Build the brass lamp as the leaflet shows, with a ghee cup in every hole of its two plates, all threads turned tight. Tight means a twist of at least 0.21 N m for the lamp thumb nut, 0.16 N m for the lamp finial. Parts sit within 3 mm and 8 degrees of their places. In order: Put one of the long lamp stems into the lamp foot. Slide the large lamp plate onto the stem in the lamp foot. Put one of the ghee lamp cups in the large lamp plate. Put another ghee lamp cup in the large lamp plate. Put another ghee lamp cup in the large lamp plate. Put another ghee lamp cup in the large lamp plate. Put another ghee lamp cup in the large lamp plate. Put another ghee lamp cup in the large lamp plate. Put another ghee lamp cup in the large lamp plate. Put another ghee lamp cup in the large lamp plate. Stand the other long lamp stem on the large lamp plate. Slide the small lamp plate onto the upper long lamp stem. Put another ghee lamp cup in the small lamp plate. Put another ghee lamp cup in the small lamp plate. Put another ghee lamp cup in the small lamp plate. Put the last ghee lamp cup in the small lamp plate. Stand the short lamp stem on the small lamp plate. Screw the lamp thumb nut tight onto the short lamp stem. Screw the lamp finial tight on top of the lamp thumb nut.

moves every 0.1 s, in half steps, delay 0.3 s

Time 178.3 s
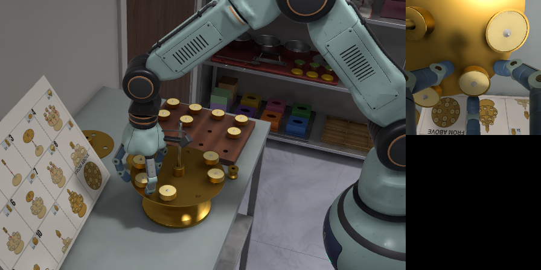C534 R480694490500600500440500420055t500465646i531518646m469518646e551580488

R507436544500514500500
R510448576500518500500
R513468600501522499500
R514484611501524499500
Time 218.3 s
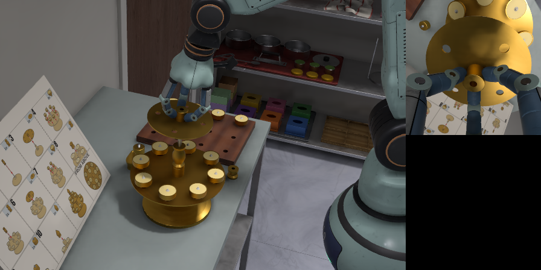C534 R499656501481597511499511401020t500482646i516511646m486510646e590560486

R497500503497500489500
R496502502498500490500
R497504500498502493500
R500506500
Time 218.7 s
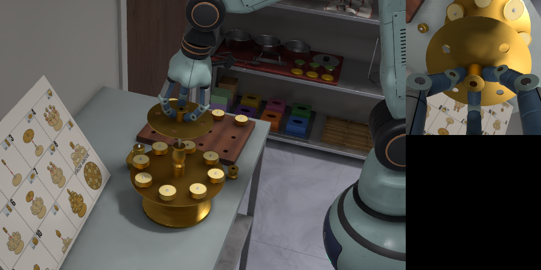C534 R499656502485598510498510401020t500482646i516511646m486510646e589561487

R503508500500500500500
R503506500
R500506500
R500506500
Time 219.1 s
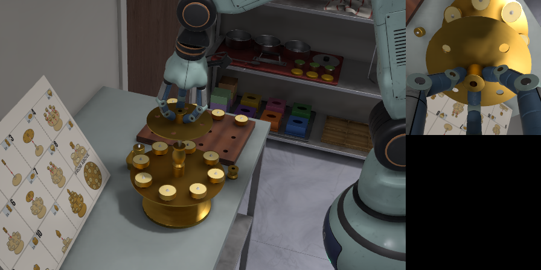C534 R498658502489599509498509400020t500482646i516511646m486510646e585562487

R500504500i473485482m523487485
hold
hold
hold
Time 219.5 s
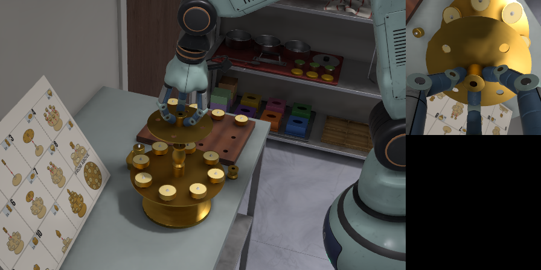C534 R498660502489599509498509400020t500482646i516511646m486510646e584562487

R500510500
R500524500
R500538500
R499546499
R499542499
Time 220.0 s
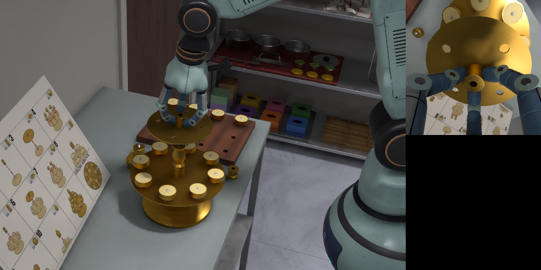C534 R498661502489599509498509400020t500482646i516511646m486510646e584562487

R500534500
R500524500
R500514500
R499506499
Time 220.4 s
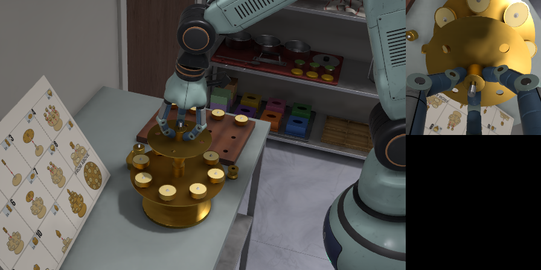C534 R498670502489599509498509400020t500482646i516511646m486510646e580564488

hold
Rm523488486
hold
R500502500t500515493i479489488m518491490
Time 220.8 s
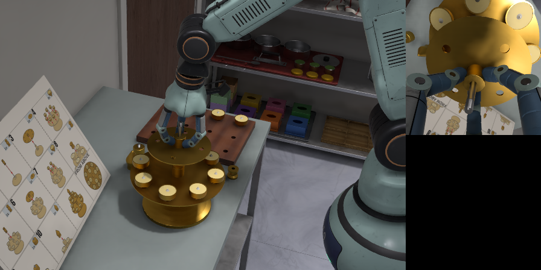C534 R498674502489599509498509400020t500482646i516511646m486510646e578564488

R500500500t500505498i492496497m506497497
R500498500t500499500i501500500m499500500
R499496499t500497500i503501500m498501500
R500494500t500495500i504502500m496502500
R499480501t500484500i514507500m485508500
R501466508i512506500m486507500
R502468531499502499500t500490500i508504500m490505500
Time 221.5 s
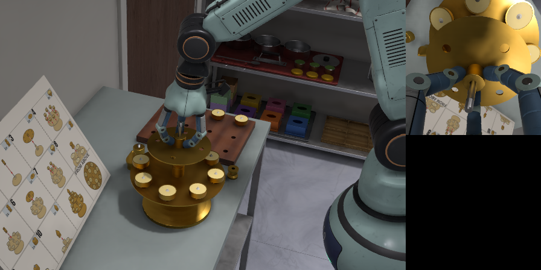C534 R498674502489599509498509400025t500480646i519512647m484511646e578564488

R502480561499504499500
R501492592499506499500
R504498610497508497500
R504504619498508496500
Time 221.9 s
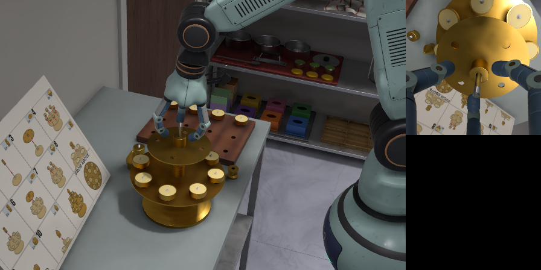C534 R499668505489599509498509400053t500465646i530518647m471517646e580563488

R507510619498508496500
R514518617498510496500
R521524618498512496500
R529534612497512497500
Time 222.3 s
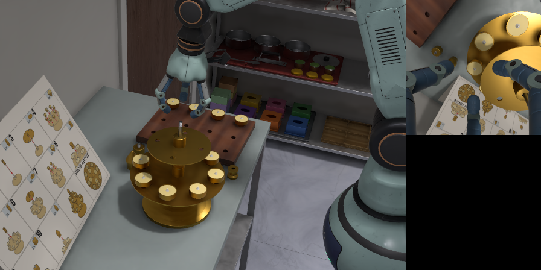C534 R499667530492599507492506401054t500464646i530518647m470518646e575566497

R536542604497510497500
R544550598498510496500
R549554592498510496500
R554558590497510497500
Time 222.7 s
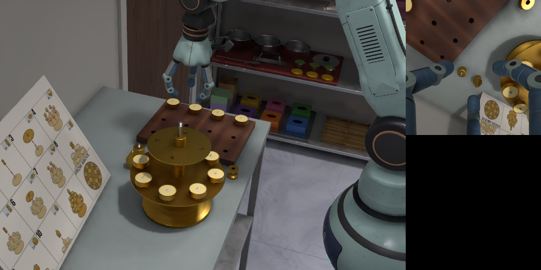C534 R503672552495600504485504401054t500464646i530518647m470518646e570570505

R552560586497510497500
R550564582500510497500
R547568577500508497500
R534566555499506499500
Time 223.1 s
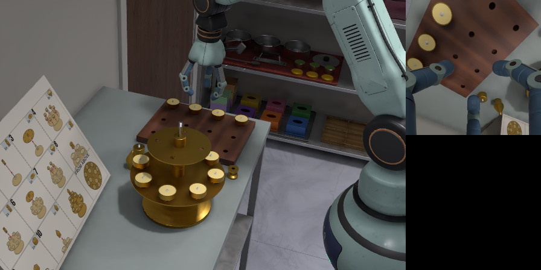C534 R513684573498600502478501403054t500464646i530518647m470518646e566576518

R520562534499504499500
R509552514501502499500
R501540501
R500522497
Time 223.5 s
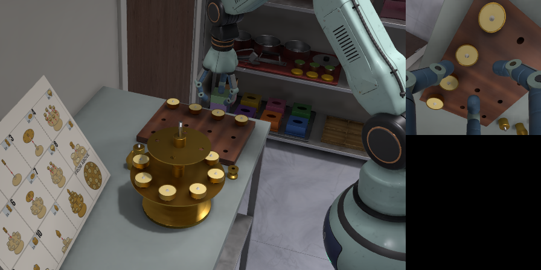C534 R523698589499600500472499404054t500464646i530518647m470518646e565585532

R500508500
hold
hold
R500510500t500506500i496497500m504497500
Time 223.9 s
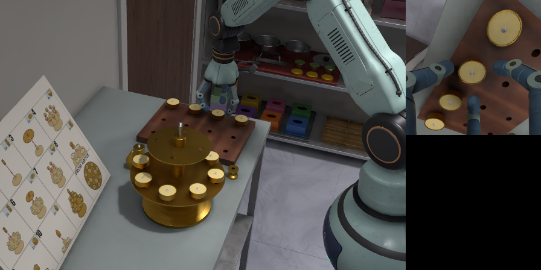C534 R524707591500600500471500404054t500464646i530518647m470518646e562589536

R500522500t500510500m508495500
R499524501t500505500i496497500
R499518501t500505500i495497500m504498500
R500512500m502499500
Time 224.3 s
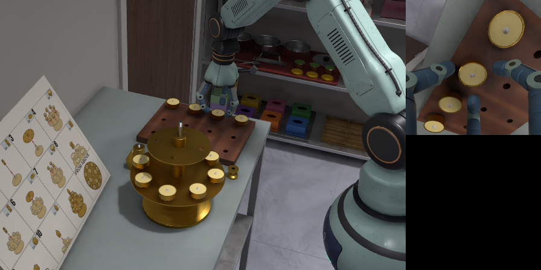C534 R524709591500600500471500404050t500467646i529517647m472517646e562590536

Ri498499499m502499499
R500502500t500505498i494497497m507496497
Rt500508497i490494496m511494496
Rt500506497i492496497m508495497
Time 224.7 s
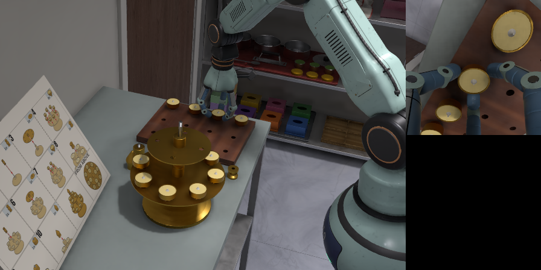C534 R524712591500600500471500404037t500474647i524514647m477514646e561592537

Rt500506498
R500496500m507496498
R500480500i494496498
R500464497t500505499m507496498
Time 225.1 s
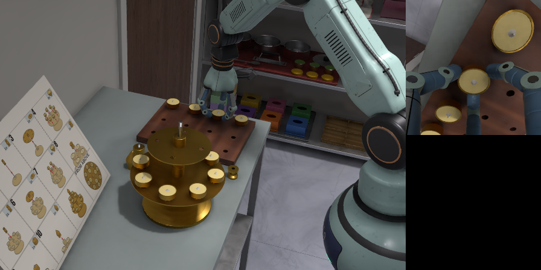C534 R524713591500600500471500404034t500475646i523513646m479512645e561592538

R496450483500496500500
R491442465500492500500i494497498m506496498
R484432443500488500500t500505498
R479428428499484499500
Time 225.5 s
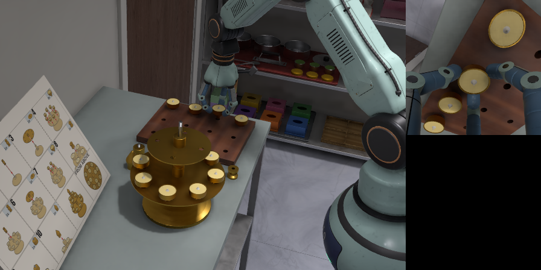C534 R524707590500600500471500404034t500475646i523513646m479513646e562590536

R475426419499482499500i493496498m507496497
R474430418500480500500
R475432416497478500500
R477432415497478500500
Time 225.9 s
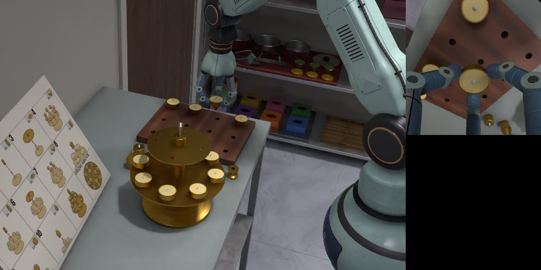C534 R520692577500600500481500402035t500475646i523513646m479512646e565580525

R475432414499478499500
R475434414499476499500
R472436411499474499500
R473442410497474500500
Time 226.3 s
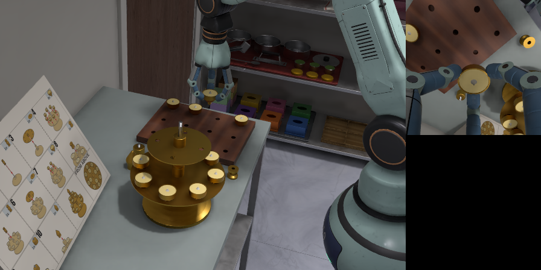C534 R515677559499600500497500400034t500475646i523513646m479512646e571571511

R473446407497476500500
R472452405500476500500
R470458401500474500500
R470462398497476500500
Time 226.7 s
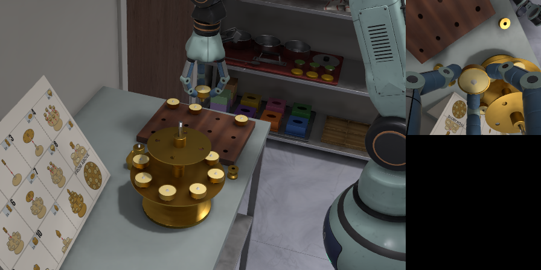C534 R510664539500600500516500401034t500475646i523513646m479512646e577566499

R469464400497478500500
R467468399497478500500
R470480398497478500500
R472494403497480500500
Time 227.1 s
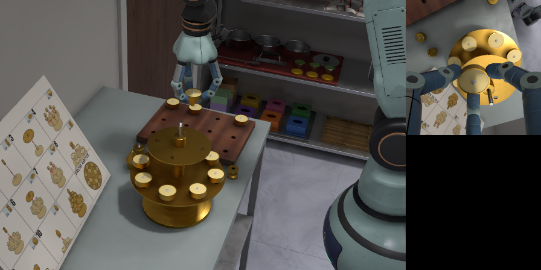C534 R504655518500600501533501406034t500475646i523513646m479512646e581563492

R475518419499484499500
R481542443500488500500
R490562467499490501500
R495568485497490500500
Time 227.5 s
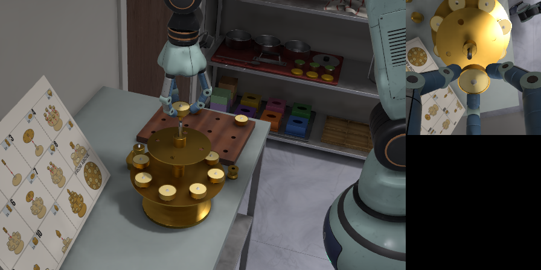C534 R498652496500600500547500412034t500475646i523513646m479512646e581563488

R498556496
R499538499
R500520500
hold
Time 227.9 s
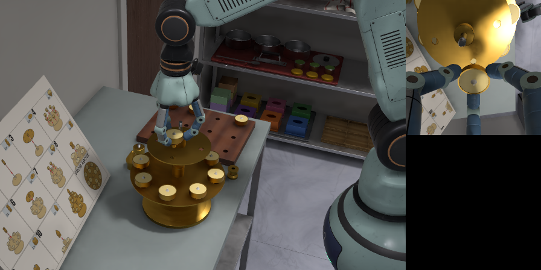C534 R496665490501600500554500416034t500475646i523513646m479512646e575565487

hold
hold
hold
R503502500
R503504500
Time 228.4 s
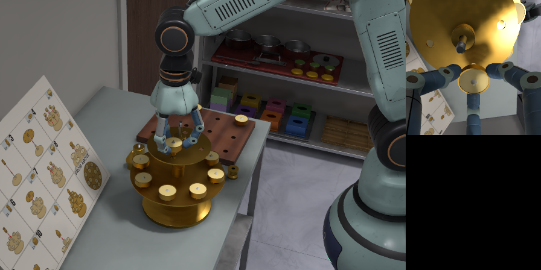C534 R496668490500600500554500416034t500475646i523513646m479512646e573566487

R500506500
R500508500
R500510500
R500510500
R500510500
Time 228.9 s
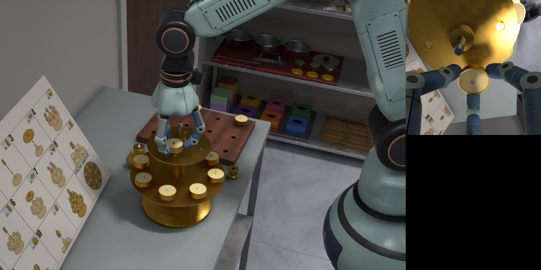C534 R496669490500600500554500416034t500475646i523513646m479512646e573566487

R500510500t500506498i494496498
R500510500
R500508500
hold
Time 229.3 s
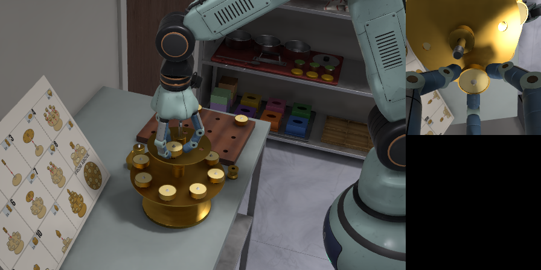C534 R496672490500600500554500416034t500475646i523513646m479512646e572567487

hold
hold
R500498500t500503499i497498499m503498499
R500496500t500501500i499500500m501500500
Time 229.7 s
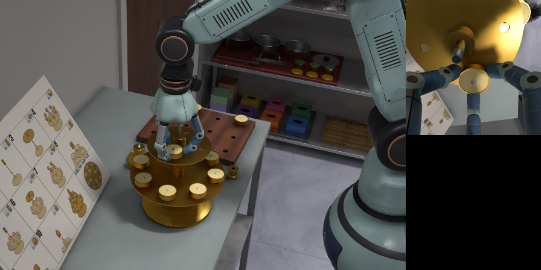C534 R496673490500600500554500416034t500475646i523513646m479512646e571567487

R500494500t500498500i502501500m498501500
R500492500t500496500i504502500m496502500
R500476500t500491500i508504500m492504500
R501456501500502500500t500492500i506504500
R502442513500506500500
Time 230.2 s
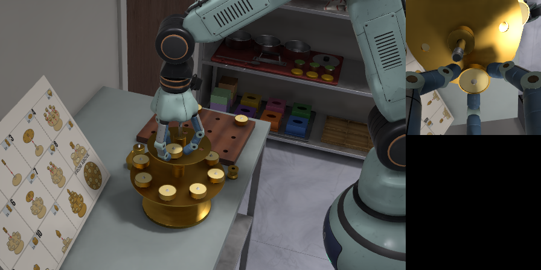C534 R496672490500600500554500416038t500473646i525513647m477513646e571567487

R500440530500510500500
R500456564500516500500m499501500
R500478594500520500500
R499500609500522500500
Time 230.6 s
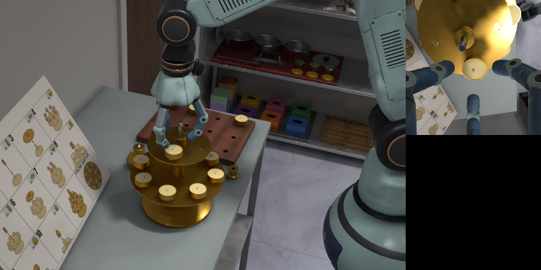C534 R496662491500600500552500414054t500465646i531517647m470517646e575565487

R500512615501526499500
R500518615501528499500
R503524617503530500500
R510528616501530501500
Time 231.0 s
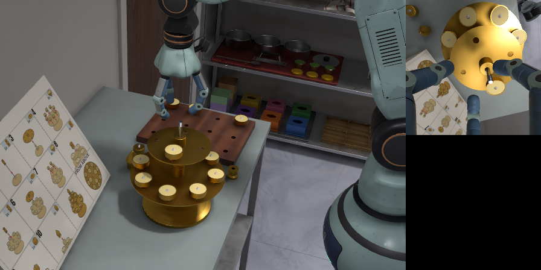C534 R496659512500600499538499407055t500465646i531518647m470518646e576565491

R521534612501532501500
R535540606503532500500
R544548598503532500500
R558554586503532500500
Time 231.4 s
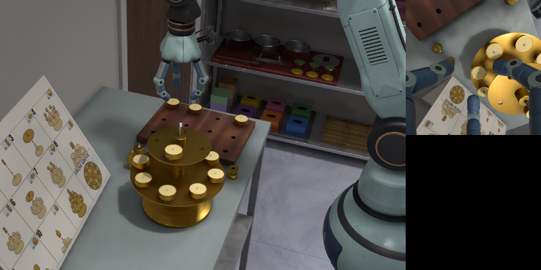C534 R497664537500600499516499401055t500465646i531518647m470518646e570569500

R568558577503532500500
R575560569500530500500
R577560563500530500500
R579562562501528499500
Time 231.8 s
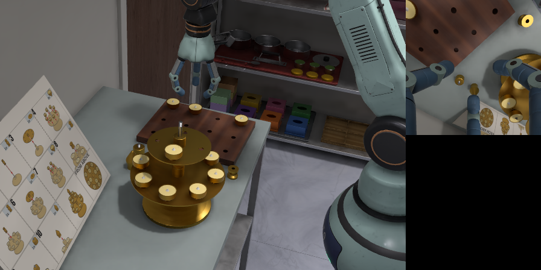C534 R508675558500600500492500400055t500465646i531518647m470518646e568572509

R576562562503526500500
R576562562503524500500
R573562559501522499500
R559556547501518499500
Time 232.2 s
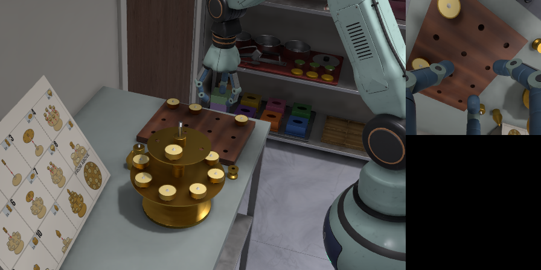C534 R524688572499600499470499404055t500465646i531518647m470518646e570574517

R545550534501512499500
R524542518501506499500
R507534507
R500520500
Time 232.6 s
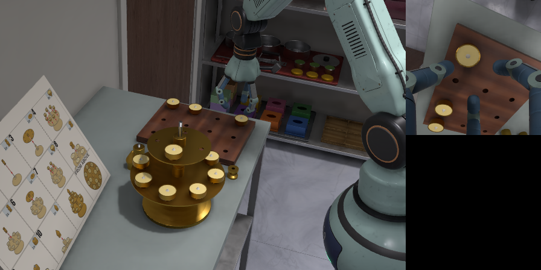C534 R539702585500600499455499410055t500465646i531518647m470518646e571580530

hold
hold
hold
R500512500t500510500i491495500m508495500
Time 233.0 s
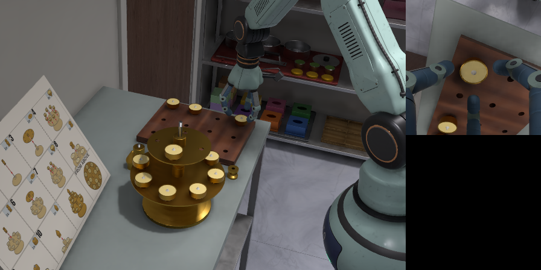C534 R540707585500600500455500411055t500465646i531518647m470518646e570582532

R501524501t500503499i495498499m504497499
R501524501t500503500i497498500m503498500
R500518500t500504500i496498500m504498500
R500512500t500504501m503498501
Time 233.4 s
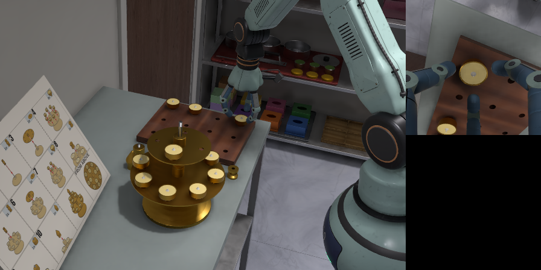C534 R540709585500600500455500411046t500469647i528516647m473516646e569582533

R500506500t500504500i496498500m503498500
R500502500t500502499i496498499m504498499
Rt500506498i492495497m508495497
Rt500509497i488493495m512493495
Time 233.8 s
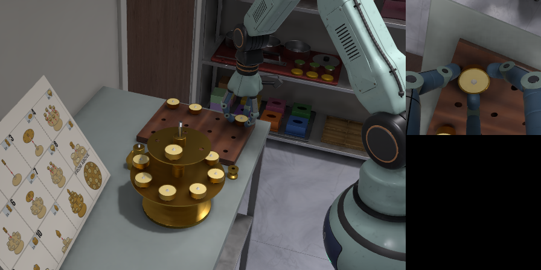C534 R540712586500600500455500411038t500473647i524514647m476514647e568585535

hold
R500496500t500507497i490494495m510495495
R500482500i491495496m509495496
R498464496t500506498i492496497m508496497
R493448481500494500500t500505498m507496497
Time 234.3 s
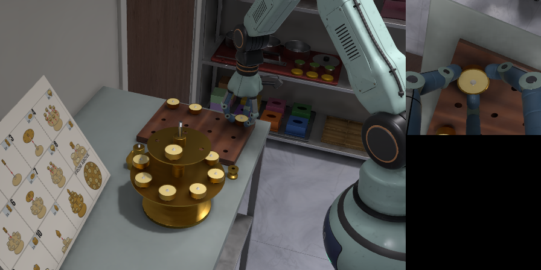C534 R540712585500600500455500411034t500475646i522512646m478512646e568585535

R488440462500486500500i493496497
R478434440500480500500
R473430422500474500500
R471430415500468500500i493497497
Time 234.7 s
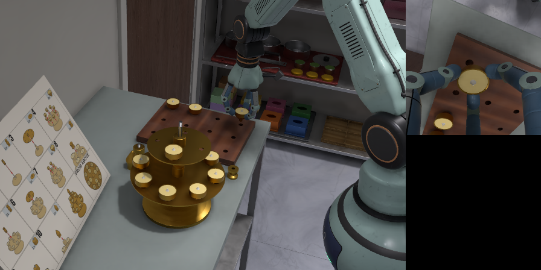C534 R539704583500600500458500409034t500474646i522512646m478512646e570581531

R469430411499464499500m506497498
R468434413497464500500
R465438410497462500500
R466444406499460499500
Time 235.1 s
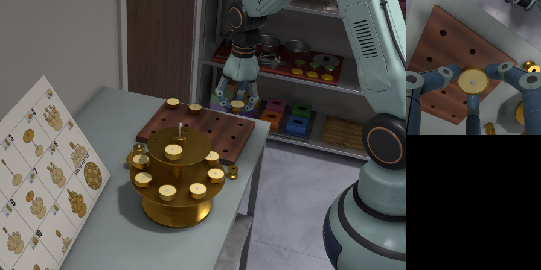C534 R534689566500600501477501403034t500474646i522512646m478512646e574571515

R466448403499460499500
R464454402497460500500
R463462397497460500500
R461470396499462501500t500504499i494496498
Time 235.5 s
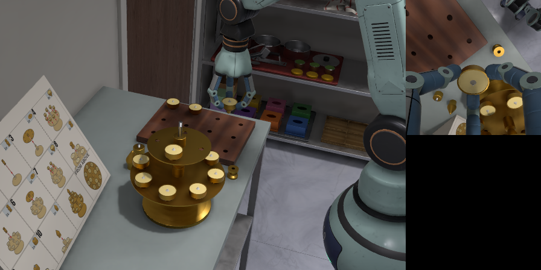C534 R527676546500600501506501400035t500475646i522513646m478512646e581564500

R461476393499464501500
R461482393497468500500
R461486399499472499500
R467492414497476500500
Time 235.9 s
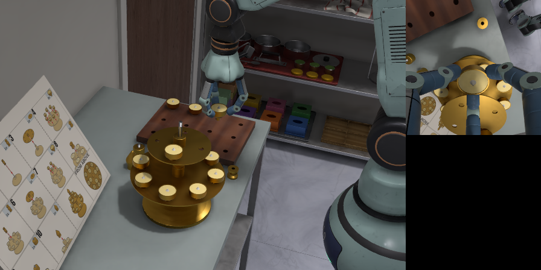C534 R519668523500600501535501406035t500474646i522512646m478512646e587561491

R475500432497484500500
R485512460497492500500
R492522482
R497518495499498501500
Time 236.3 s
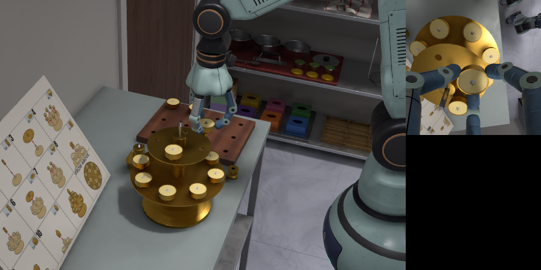C534 R512665503500600501552501415035t500474646i522512646m478512646e588561488

hold
hold
hold
hold
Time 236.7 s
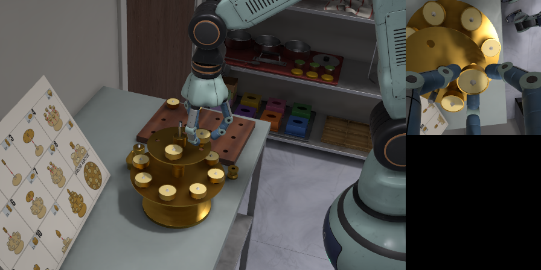C534 R511669499500600500555501416035t500474646i522512646m478512646e585562488

R501502501
hold
R501506501
R500508500
R500510500
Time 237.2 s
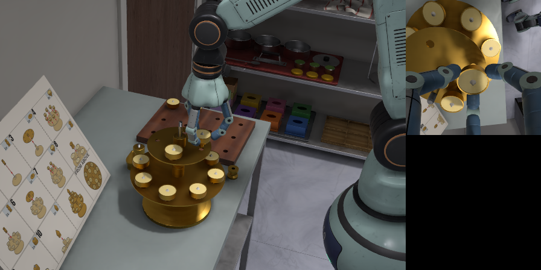C534 R511669499499600500555501416035t500474646i522512646m478512646e585562488

R501510499
R501508499
R500508500
R500508500
